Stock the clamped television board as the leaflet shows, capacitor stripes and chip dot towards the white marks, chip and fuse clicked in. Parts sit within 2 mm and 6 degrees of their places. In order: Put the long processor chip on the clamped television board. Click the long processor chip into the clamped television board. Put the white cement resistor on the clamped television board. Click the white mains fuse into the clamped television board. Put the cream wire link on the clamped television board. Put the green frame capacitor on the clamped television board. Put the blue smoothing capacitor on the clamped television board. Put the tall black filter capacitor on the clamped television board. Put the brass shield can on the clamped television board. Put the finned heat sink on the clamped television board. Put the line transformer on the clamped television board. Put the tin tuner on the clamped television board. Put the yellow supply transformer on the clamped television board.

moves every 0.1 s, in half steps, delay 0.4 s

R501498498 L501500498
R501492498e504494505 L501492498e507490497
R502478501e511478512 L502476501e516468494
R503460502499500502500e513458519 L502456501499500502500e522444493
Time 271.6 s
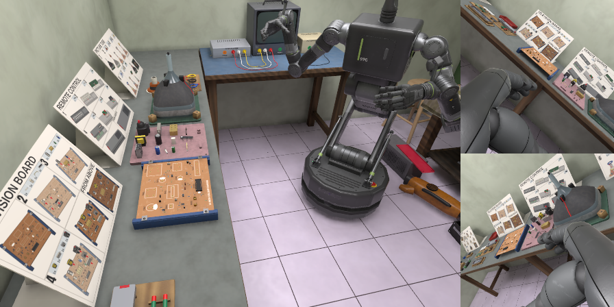C536 R555596635514521403401503487096t515488623i521606624m504606625r487607622l472604602e601660688 L640619507417527550553507585096t515512623i521394624m504394625r487393622l472396602e744663531

R503446502e511446522 L502444501e522432493
R503442500e506440523 L503442500e517430493
R500448497e505446518 L501450498e515436496
R498454496e506452512 L500458497e512442501
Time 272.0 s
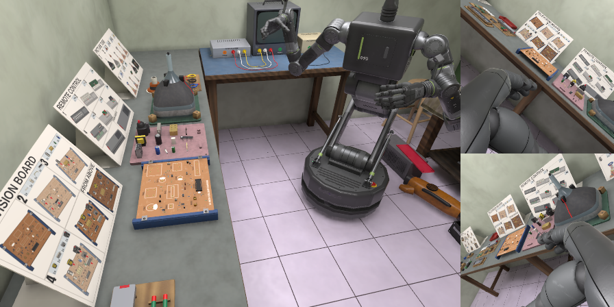C536 R555592635514521403401503487096t515488623i521606624m504606625r487607622l472604602e602656690 L640615507417526550553507585096t515512623i521394624m504394625r487393622l472396602e747657530

R498460496e508454510 L498464496e512446504
R498462496e512456511 L499466494e512444504
R498474496501500498500e517464507 L500478497501500498500e514450508
R501492496e515482503 L500494497e511472505
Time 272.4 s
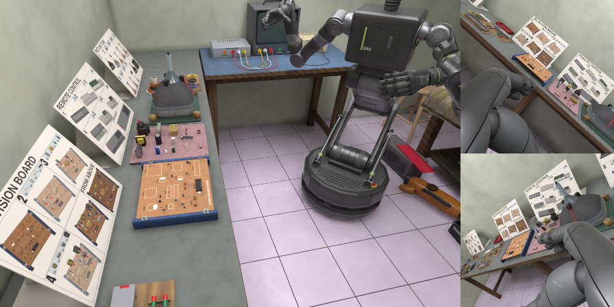C536 R555582635514521403401502487096t515488623i521606624m504606625r487607622l472604602e603645694 L641604508417526549553508584096t515512623i521394624m504394625r487393622l472396602e750644529

L500502497e506490502
hold
hold
hold
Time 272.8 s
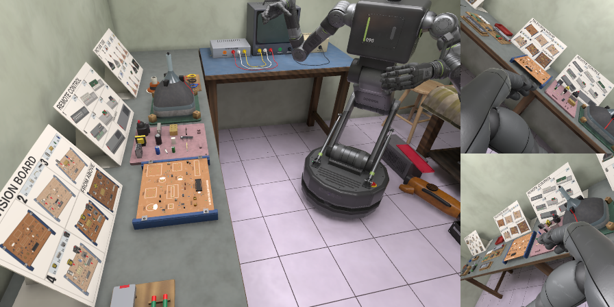C536 R555576635514521403401503486096t515488623i521606624m504606625r487607622l472604602e605638695 L641599507417527550553507584096t515512623i521394624m504394625r487393622l472396602e752636530

hold
B502501499
B505503497
R498498496 B510506494
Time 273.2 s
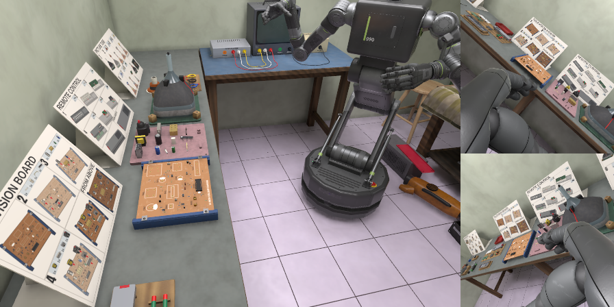C536 R555577635514521403401503487096t515488623i521606624m504606625r487607622l472604602e606638695 L640600507417527550553507585096t515512623i521394624m504394625r487393622l472396602e753635530

B515509491
B521512488
B526514486
B530516484
B534518481
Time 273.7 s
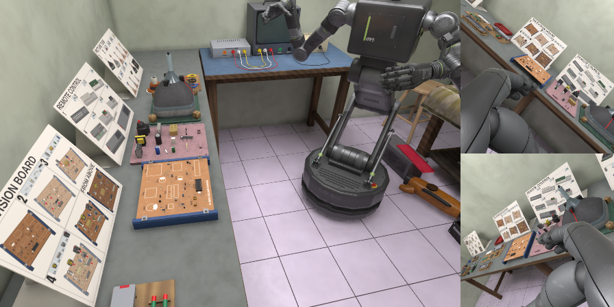C536 R555577634513521403401503488096t515488623i521606624m504606625r487607622l472604602e607638692 L639599505418527550554507584096t515512623i521394624m504394625r487393622l472396602e751634525

B537521478
B542523476
B546525474
B550527472
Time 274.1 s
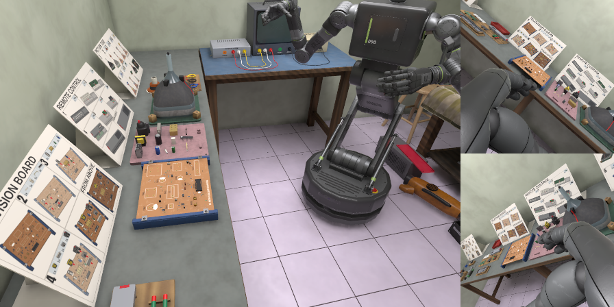C536 R554577626509521403400503492096t515488623i521606624m504606625r487607622l472604602e608638682 L632600494420527554557507582096t515512623i521394624m504394625r487393622l472396602e744635508

B553529470
B557530468
B559531467
B562533465
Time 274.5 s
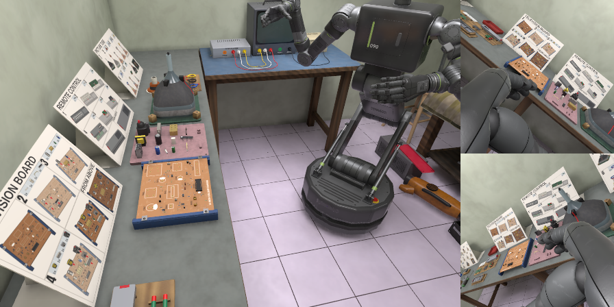C536 R552577617502521402400503498096t515488623i521606624m504606625r487607622l472604602e609638671 L622599481423527559562507578096t515512623i521394624m504394625r487393622l472396602e736634490

B564534465
B565534464
B567535463
B568536461
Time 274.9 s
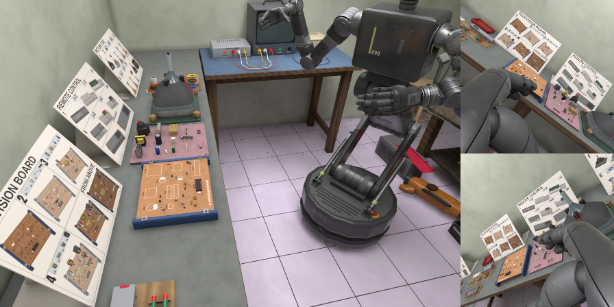C536 R547577601492521402400503508096t515488623i521606624m504606625r487607622l472604602e610638646 L603599458430527566570507571096t515512623i521394624m504394625r487393622l472396602e714634452

B568536462
B570537461
B569536462
B568536461
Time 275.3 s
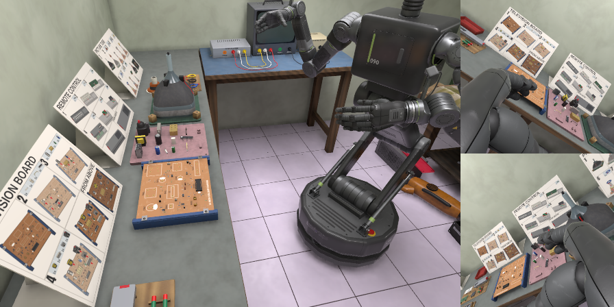C536 R541577585482521404402503519096t515488623i521606624m504606625r487607622l472604602e608638624 L581600437437527573577507563096t515512623i521394624m504394625r487393622l472396602e691634419

B567535462
B567535462
B566534464
B564534464
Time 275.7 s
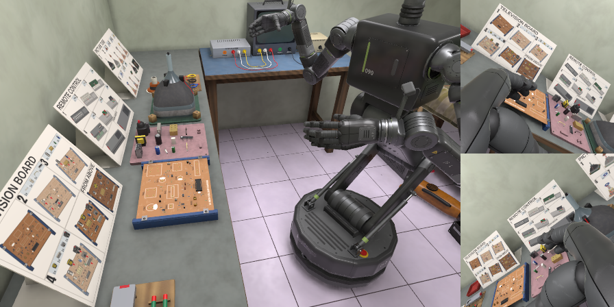C536 R532577569471521406405503530096t515488623i521606624m504606625r487607622l472604602e603638600 L555600418446527580584507554096t515512623i521394624m504394625r487393622l472396602e663634387

B561533466
B559532467
L500498500 B556530468
B553528470
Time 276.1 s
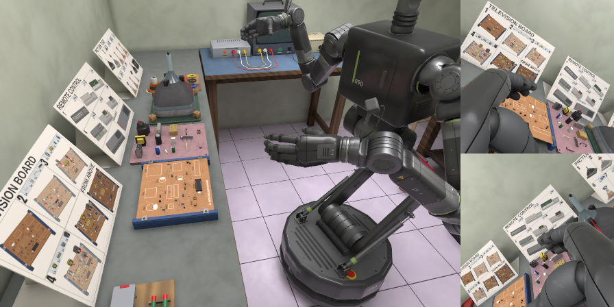C536 R522577555461521410408503540096t515488623i521606624m504606625r487607622l472604602e596638578 L529600402455527585589507545096t515512623i521394624m504394625r487393622l472396602e632634360

B550527472
B547525474
B542523476
B538521478
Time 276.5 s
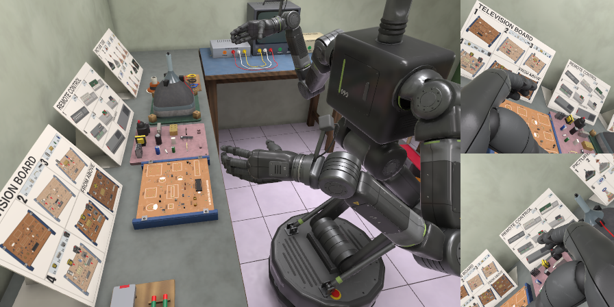C536 R512577544453521414413503549096t515488623i521606624m504606625r487607622l472604602e588638560 L504600391464526589593507536096t515512623i521394624m504394625r487393622l472396602e604634340

B534519481
B531516483
B526514486
B521512488
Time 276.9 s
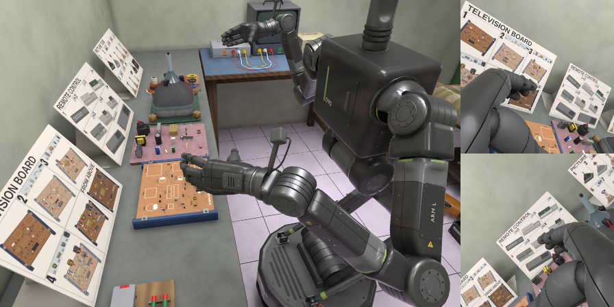C536 R504577536447521418416503554096t515488623i521606624m504606625r487607622l472604602e582638550 L486600384469527591595507530096t515512623i521394624m504394625r487393622l472396602e586634329

B515509491
B511506493
B506503496
hold
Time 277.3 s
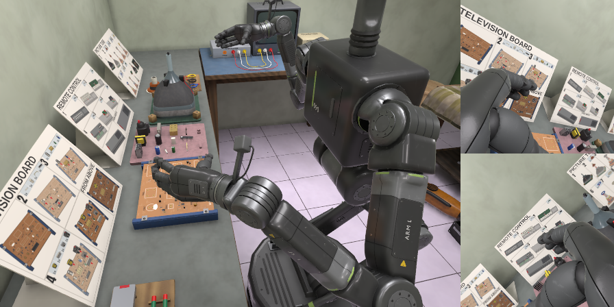C536 R497577531443521421419503559096t515488623i521606624m504606625r487607622l472604602e576638539 L471600380475527593597507525096t515512623i521394624m504394625r487393622l472396602e567634318

hold
hold
hold
hold
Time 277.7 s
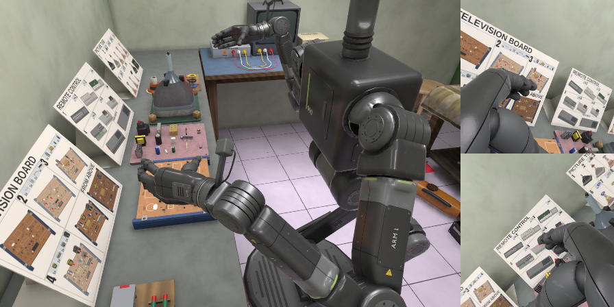C536 R495577529442521422420503560096t515488623i521606624m504606625r487607622l472604602e574638537 L466600379476527593597507523096t515512623i521394624m504394625r487393622l472396602e562634316

hold
Ri499500500m500495500r500499500
Ri497500500m500471496r500482501l500495503
Ri495500500m501446477r501452490l503467506
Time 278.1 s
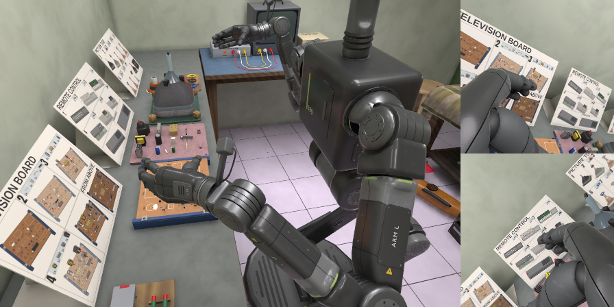C536 R496577530442521421420503560096t515488623i521606624m504606625r487607622l472604602e575638537 L467599379476527593597507523096t515512623i521394624m504394625r487393622l472396602e562634316

Ri495500500m502447460r502437461l507440489
Rm502468455r502455449l507442460
Rr501481459l502469454
Rm500499489r501497483l500494469
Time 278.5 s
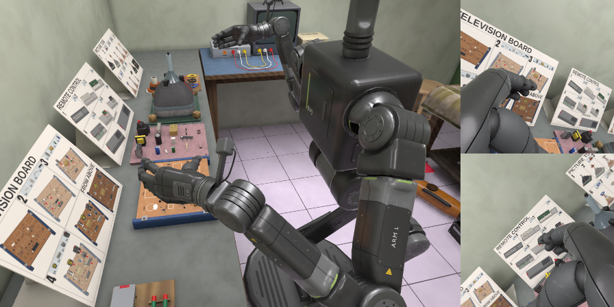C536 R496577530442521421420503560094t515488623i519606624m504588624r488596623l472601604e575638537 L467600379476527593597507523096t515512623i521394624m504394625r487393622l472396602e562634316

Rm500499496r501500496l501501489
Rr500501495l501501496
R492504494501498498500t500505502i500489502 L507500493
R480516486503496495500t500511502i500483502r500500497 L522498479
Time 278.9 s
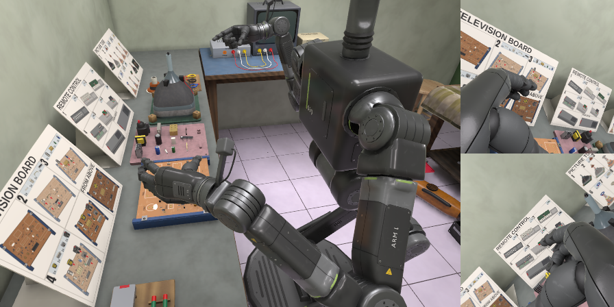C536 R496577530442521421420503560072t515488623i515605624m506544576r489540572l478538566e575638537 L467600379476527593597507523096t515512623i521394624m504394625r487393622l472396602e562634316

R464532475509492491500t500511501i500484501 L544498462
R449546462514488488500t500512500i500489500 L562500446
R443552453518484485500t500510500i500496500 L574500437
R443554445520484485500t500503500i500496500 L578500430e601488488
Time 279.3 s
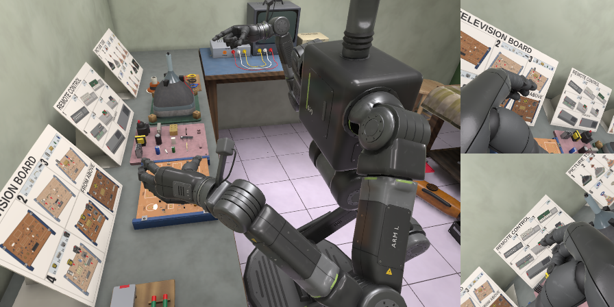C536 R495578529442522421420503559066t515490624i515599625m506543574r490540566l479539560e574638537 L468600378476527593597507523096t515512623i521394624m504394625r487393622l472396602e565634315

R449552444520484485500t500518500i501480498m500500498r500500498l500500498 L577500432e594498505
R450552443522484486500t500503500i500499500m500501500r500500499l500499500 L579500433e588508520
R453548442524482487500t500502500m500500501 L578500435e577514530
R457548440526482487500r500500501 L579500433e568516535
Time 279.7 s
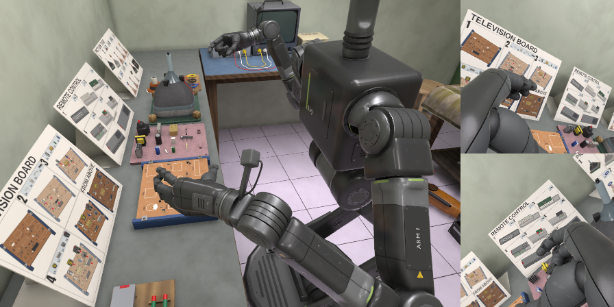C536 R487586523451532419416505553046t515503625i515586626m506543574r490540566l479539560e573636539 L479599369476527593597507523096t515512623i521394624m504394625r487393622l472396602e578631311

R462544439527482490500i500504500 L577500432
R466542437529482491500 L578500430
R468540438529480491500 L578500430
R471538440530480492500 L577500432
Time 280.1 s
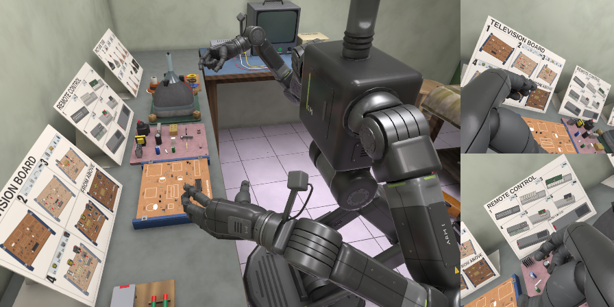C536 R477599510466550420409506542038t515510625i515582626m506544574r490540565l478539559e568630546 L497599354475527593597507524096t515512623i521394624m504394625r487393622l472396602e600633315

R478534448526484494500 L570500439
R484526460522488496500 L556500451
R490516476514492498500 L536500469
hold
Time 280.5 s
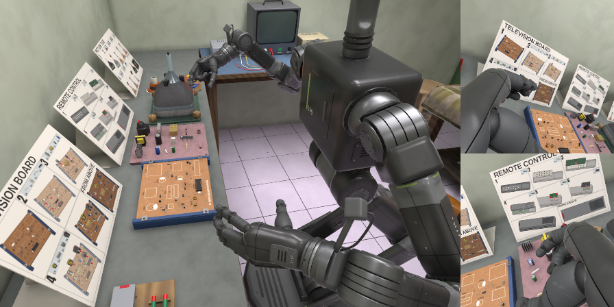C536 R471608498481567428405505530040t515509625i515584626m506543575r490540566l478538560e560619553 L513599340475527593597507524096t515512623i521394624m504394625r487393622l472396602e609635322

L501500496
hold
R498500499
hold
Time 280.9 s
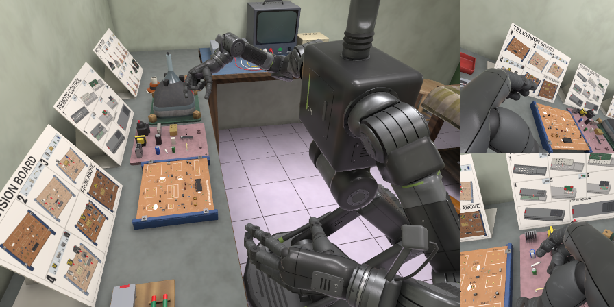C536 R469613491488577437403504523040t515509625i515584626m506543575r490540566l478538560e555612557 L524599332476527593597507523096t515512623i521394624m504394625r487393622l472396602e613635325

hold
R497498498
L496500499
hold
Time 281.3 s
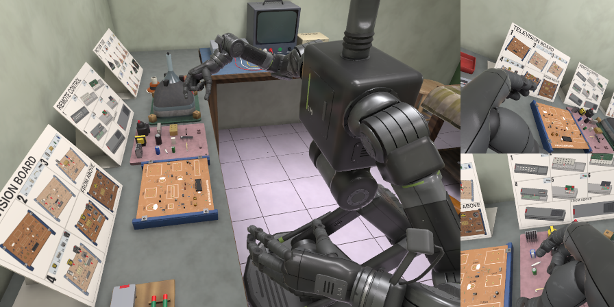C536 R469613491488577437403504523040t515509625i515584626m506543575r490540566l478538560e555612557 L524599332476527593597507523096t515512623i521394624m504394625r487393622l472396602e613635325

hold
hold
hold
R497502498
R497510498506498499500e497502498
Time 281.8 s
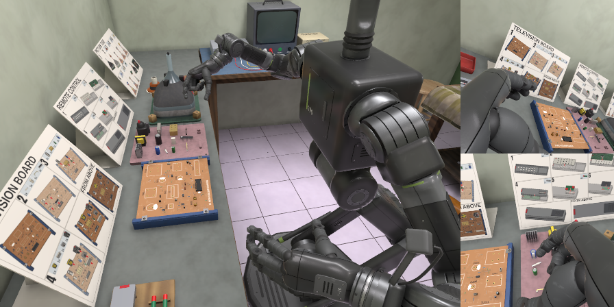C536 R468613491488577437403504523040t515509625i515584626m506543575r490540566l478538560e555612557 L523599332476527593597507523096t515512623i521394624m504394625r487393622l472396602e612635324

R497520498510496497500e492510494
R496530495514496498500e486520488
R497540490518494495500e480526486
R498546486523490494500e474528482
R498550482528488495500e467532477
R499550477532486496500e461534472
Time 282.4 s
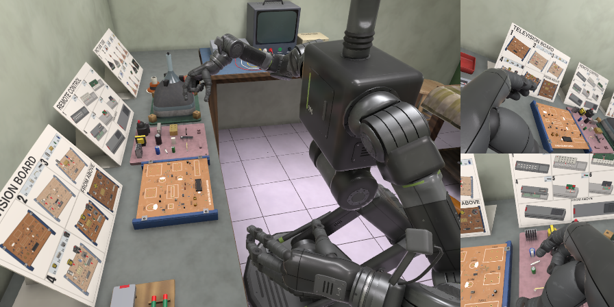C536 R468616490490579440402504521040t515509625i515584626m506543575r490540566l478538560e553614556 L523599332476527593597507523096t515512623i521394624m504394625r487393622l472396602e612635325

R498550472535482495500e454534468
R496546468537480496500e446530465
R495540465540480499500e442526461
R495532462542478500500e437522458
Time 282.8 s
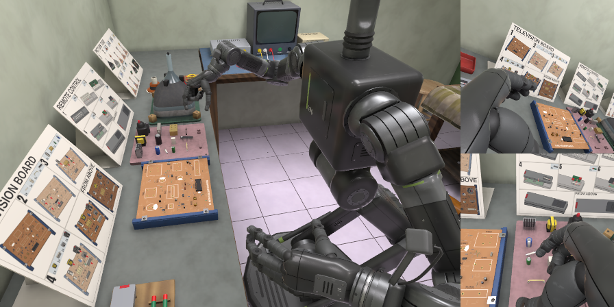C536 R468626488496589454401504515040t515509625i515584626m506543575r490540566l478538560e547620551 L523600332476527593597507523096t515512623i521394624m504394625r487393622l472396602e612635325

R496520461543476501500e432514455
R495514462545476502500e431508456
R494504464544478507500e431502456
R494494467541480507500e435496457
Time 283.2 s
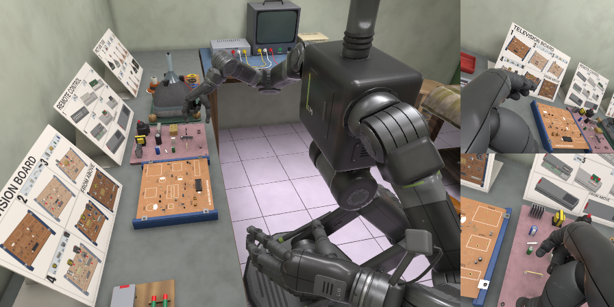C536 R468636483503598479400503503040t515509625i515584626m506543575r490540566l478538560e535625544 L523600332476527593597507523096t515512623i521394624m504394625r487393622l472396602e612635325

R493488471539482508500
R496484475536484508500
R497486480530488509500
R496484485524490507500
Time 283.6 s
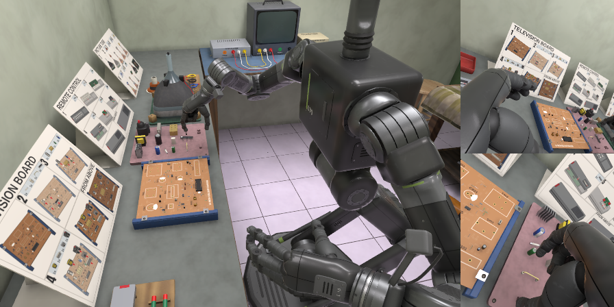C536 R468638477502600507401503489040t515509625i515584626m506543575r490540566l478538560e525626537 L523600331476527593597507523096t515512623i521394624m504394625r487393622l472396602e612635325

R495486489520494507500
R497490493514496505500
hold
hold
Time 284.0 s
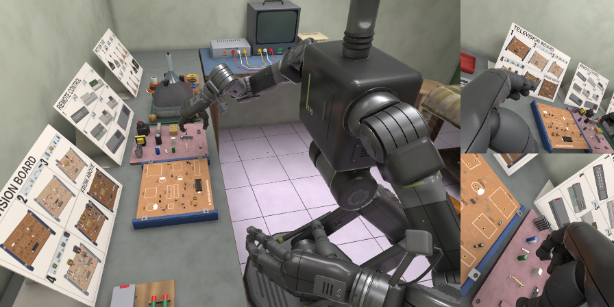C536 R466635472493594534403501478040t515509625i515584626m506543575r490540566l478538560e512624528 L523600331476527593597507523096t515512623i521394624m504394625r487393622l472396602e612635325

hold
hold
hold
R499500504
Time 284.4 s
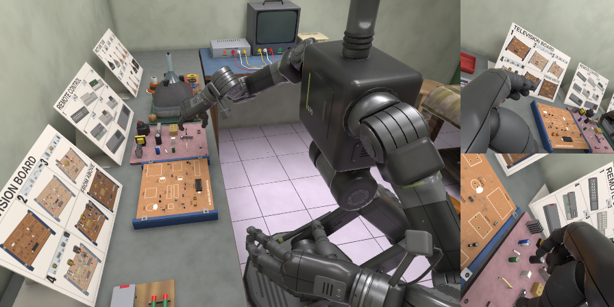C536 R466633471489591541403500475040t515509625i515584626m506543575r490540566l478538560e510624526 L523600331476527593597507523096t515512623i521394624m504394625r487393622l472396602e613635325

hold
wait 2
R489512522494504498500
R482526543488508496500e539492549
R474540565481512496500
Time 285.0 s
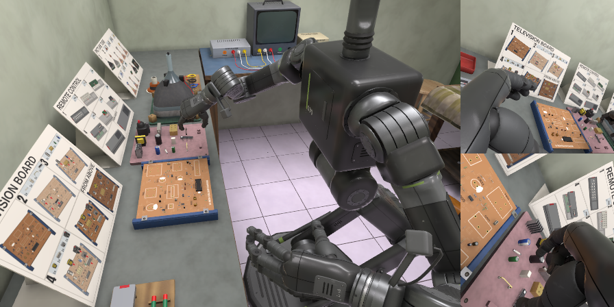C536 R466633471489591541403500475040t515509625i515584626m506543575r490540566l478538560e510624526 L523600331476527593597507523096t515512623i521394624m504394625r487393622l472396602e613635325

R472544575476516496500
R469550583473518496500
R467552585472518498500
R467556585471516499500
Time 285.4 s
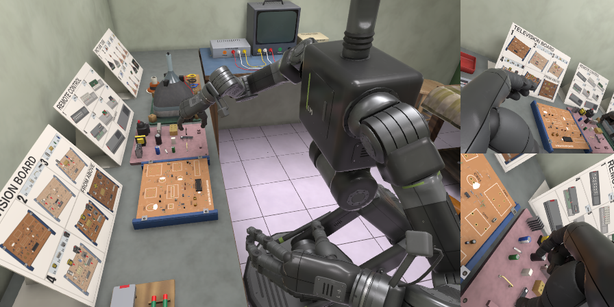C536 R464636476492593536402500479040t515509625i515584626m506543575r490540566l478538560e517622534 L523600331476526593597507523096t515512623i521394624m504394625r487393622l472396602e612635325

R468556580474516499500
R472554571476514500500
R477550557480512501500
R483546542486510500500
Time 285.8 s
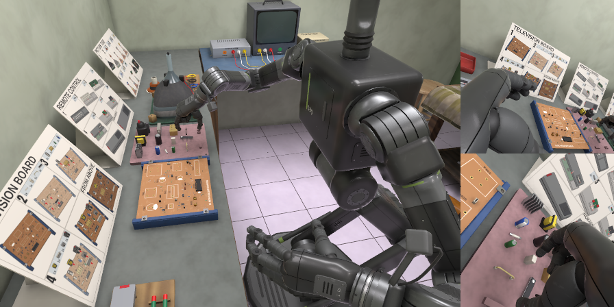C536 R458647492498598519400500491040t515509625i515584626m506543575r490540566l478538560e532618547 L523600332476527593597507523096t515512623i521394624m504394625r487393622l472396602e613635325

R490538525490508500500
R495524511
hold
hold
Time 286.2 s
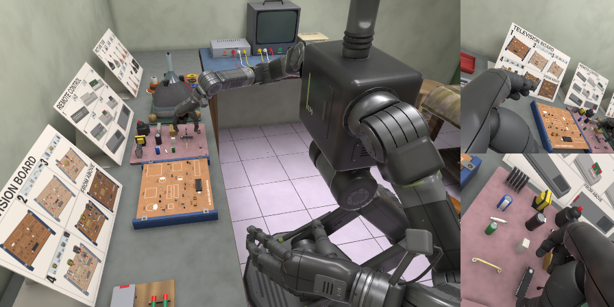C536 R453658505500600503400500500040t515509625i515584626m506543575r490540566l478538560e540615552 L523599332476527593597507523096t515512623i521394624m504394625r487393622l472396602e612635325

R498500499
hold
hold
hold
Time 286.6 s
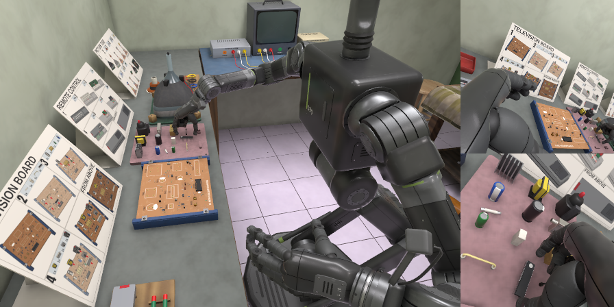C536 R452662507500600500400500502040t515509625i515584626m506543575r490540566l478538560e542616552 L523599332476527593597507523096t515512623i521394624m504394625r487393622l472396602e613635325

R497498498
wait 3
R500508500
R500516500
R500520500
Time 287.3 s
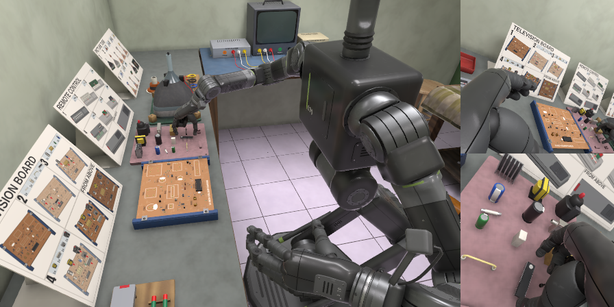C536 R452662507499600500400499502040t515509625i515584626m506543575r490540566l478538560e542616552 L523599332476527593597507523096t515512623i521394624m504394625r487393622l472396602e613635325

R500518500
R500514500
R498508499
hold
hold
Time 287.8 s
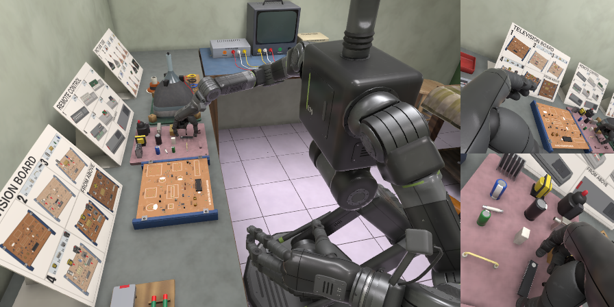C536 R452664507499600500400499502040t515509625i515584626m506543575r490540566l478538560e542617551 L523599332476527593597507523096t515512623i521394624m504394625r487393622l472396602e613635325

R497500500
hold
hold
hold
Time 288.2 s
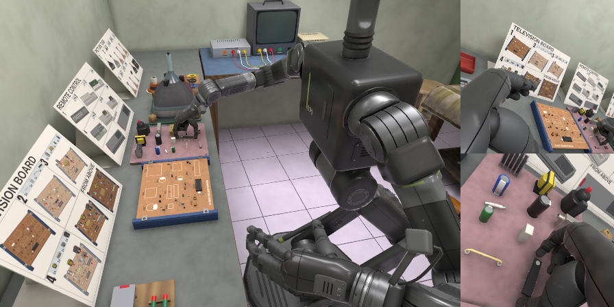C536 R452666507500600500400500502040t515509624i515584626m506543575r490540566l478538560e542618551 L523599332476527593597507523096t515512623i521394624m504394625r487393622l472396602e613635325

Rt500500499
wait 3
Rt500505501i500496500
hold
Rt500505500i500496500
Ri500495500
Rt500503500i500495500
Rt500499500i500499500
Rt500504500i500497500m500500499r500500499l501501499
